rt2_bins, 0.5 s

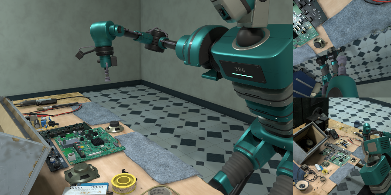R 372 -413 845, -4 8 -100, -23 -97 -7, 40. Camera 730 459 1040, -50 -82 -27, -85 52 -1

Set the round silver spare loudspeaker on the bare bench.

0 148 190 86 124 125 154 0
